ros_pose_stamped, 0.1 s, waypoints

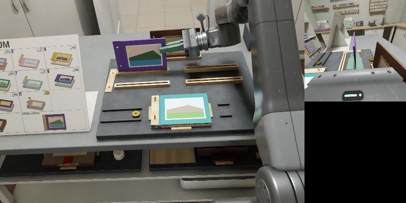R 674 214 1005, 3 99 -17, 100 -3 0, 4. Base. Camera -198 222 1586, 72 4 -69, -2 -100 -8
pose: {position: {x: 0.6736, y: 0.2144, z: 1.0051}, orientation: {x: -0.549, y: -0.532, z: -0.463, w: 0.449}}
gripper: {position: 0.0038}
base: {forward: 0.0000, left: 0.0000, turn_left: 0.000}

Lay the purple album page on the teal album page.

pose: {position: {x: 0.6727, y: 0.2137, z: 1.0180}, orientation: {x: -0.551, y: -0.531, z: -0.461, w: 0.450}}
gripper: {position: 0.0000}
base: {forward: 0.0003, left: 0.0004, turn_left: -0.001}
